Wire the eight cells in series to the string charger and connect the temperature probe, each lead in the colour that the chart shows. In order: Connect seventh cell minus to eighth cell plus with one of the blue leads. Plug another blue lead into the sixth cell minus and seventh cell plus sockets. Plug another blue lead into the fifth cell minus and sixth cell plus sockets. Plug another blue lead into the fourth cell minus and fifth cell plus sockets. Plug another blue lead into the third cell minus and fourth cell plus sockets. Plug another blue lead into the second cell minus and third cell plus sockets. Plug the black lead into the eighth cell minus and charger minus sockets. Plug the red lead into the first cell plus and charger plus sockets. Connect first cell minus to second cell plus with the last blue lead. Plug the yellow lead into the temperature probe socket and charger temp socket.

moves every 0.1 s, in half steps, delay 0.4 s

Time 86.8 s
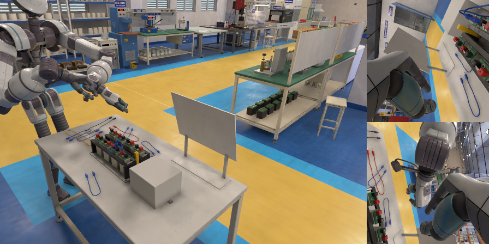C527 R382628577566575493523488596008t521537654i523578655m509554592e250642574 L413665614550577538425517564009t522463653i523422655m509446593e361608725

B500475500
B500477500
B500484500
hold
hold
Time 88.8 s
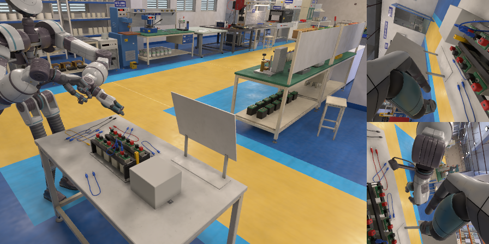C527 R379625562564576493526487596008t521537654i523579655m509554592e247640563 L409664603551577538425517564009t522463653i523422655m509446593e357608714

R507522406509520518500
R507550430509522518500
R507578459507522517500
R506602477507522517500
R505612485507520517500
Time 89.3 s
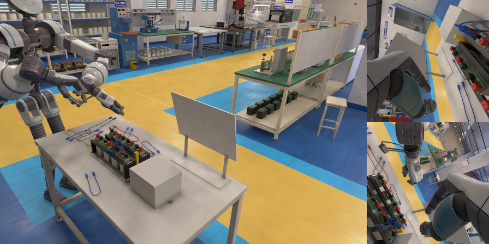C527 R381622537551586491543484589010t521536654i523579655m509554592e255627559 L410665603550577538425517564009t522463653i523422655m509446593e357608714

R504616487509520518500
R504616488510520516500
R504614488508522515500
R504614488507522517500
R504614487509520518500
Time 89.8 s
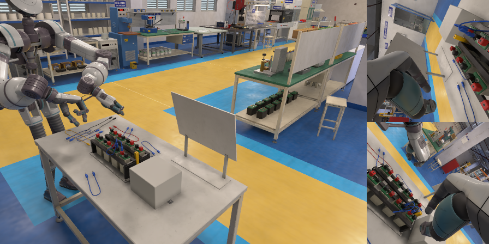C527 R381646527534594491561485578010t521536654i523579655m509554592e257628560 L409665603550577538425517564009t522463653i523422655m509446593e357608714

R504614487510520516500
R506614489510520516500
R504614487507520517500
R506610489508518515500
R504608490506516513500
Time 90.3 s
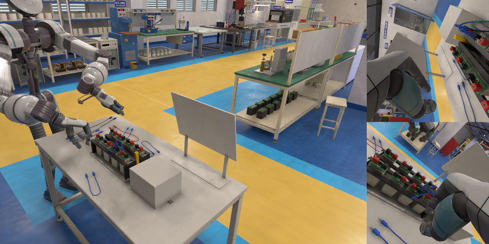C527 R382673524519598495575489565010t521536654i523579655m509554592e261634565 L409664603551577538425517564009t522463653i523422655m509446593e357608714

R503596494503510509500
R503580496499506504500 L500500500
R502556498
R502536498
R502516500
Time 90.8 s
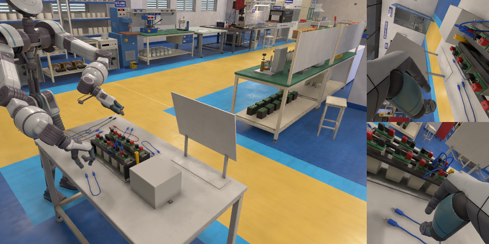C527 R382705521504600502586496550010t521536654i523579655m509554592e273634572 L410665603550577538425517564009t522463653i523422655m509446593e357608714

hold
R498502500500500502500
hold
hold
R497504508
